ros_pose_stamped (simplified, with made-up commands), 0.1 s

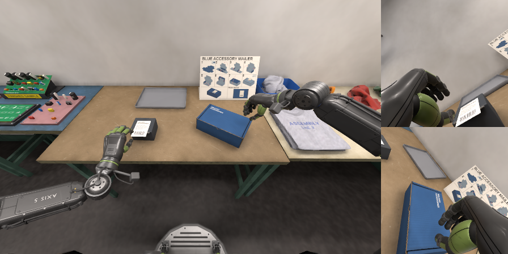R 537 -258 205, 16 9 -98, 86 48 18, 16, tips 15 32 124, 21 62 126, 4 62 125, -12 63 122, -27 66 109. L 468 263 144, 83 -1 -56, -56 2 -83, 26, tips 15 -26 125, 21 -68 125, 4 -68 125, -12 -68 121, -27 -70 109. Base. Head 0 46. Camera 102 0 585, 69 0 -72, 0 -100 0
right_pose: {position: {x: 0.5374, y: -0.2578, z: 0.2053}, orientation: {x: 0.502, y: 0.860, z: 0.077, w: 0.047}}
right_gripper: {position: 0.0157}
right_thumb: {thumb_x: 0.0153, thumb_y: 0.0316, thumb_z: 0.1240}
right_index: {index_x: 0.0209, index_y: 0.0624, index_z: 0.1257}
right_middle: {middle_x: 0.0041, middle_y: 0.0622, middle_z: 0.1248}
right_ring: {ring_x: -0.0123, ring_y: 0.0631, ring_z: 0.1215}
right_little: {little_x: -0.0270, little_y: 0.0656, little_z: 0.1089}
left_pose: {position: {x: 0.4682, y: 0.2629, z: 0.1439}, orientation: {x: -0.618, y: 0.631, z: -0.332, w: 0.331}}
left_gripper: {position: 0.0263}
left_thumb: {thumb_x: 0.0150, thumb_y: -0.0263, thumb_z: 0.1245}
left_index: {index_x: 0.0211, index_y: -0.0675, index_z: 0.1254}
left_middle: {middle_x: 0.0041, middle_y: -0.0676, middle_z: 0.1251}
left_ring: {ring_x: -0.0124, ring_y: -0.0681, ring_z: 0.1214}
left_little: {little_x: -0.0274, little_y: -0.0703, little_z: 0.1090}
base: {forward: 0.0000, left: 0.0000, turn_left: 0.000}
head: {pan: 0.001, tilt: 0.805}

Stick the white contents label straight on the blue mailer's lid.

right_pose: {position: {x: 0.5380, y: -0.2576, z: 0.2049}, orientation: {x: 0.502, y: 0.860, z: 0.077, w: 0.046}}
right_gripper: {position: 0.0162}
right_thumb: {thumb_x: 0.0153, thumb_y: 0.0313, thumb_z: 0.1240}
right_index: {index_x: 0.0209, index_y: 0.0632, index_z: 0.1252}
right_middle: {middle_x: 0.0041, middle_y: 0.0621, middle_z: 0.1249}
right_ring: {ring_x: -0.0123, ring_y: 0.0632, ring_z: 0.1215}
right_little: {little_x: -0.0270, little_y: 0.0661, little_z: 0.1089}
left_pose: {position: {x: 0.4708, y: 0.2628, z: 0.1358}, orientation: {x: -0.618, y: 0.631, z: -0.332, w: 0.331}}
left_gripper: {position: 0.0260}
left_thumb: {thumb_x: 0.0152, thumb_y: -0.0262, thumb_z: 0.1247}
left_index: {index_x: 0.0211, index_y: -0.0676, index_z: 0.1257}
left_middle: {middle_x: 0.0041, middle_y: -0.0675, middle_z: 0.1252}
left_ring: {ring_x: -0.0124, ring_y: -0.0682, ring_z: 0.1214}
left_little: {little_x: -0.0274, little_y: -0.0701, little_z: 0.1090}
base: {forward: 0.0001, left: 0.0000, turn_left: 0.000}
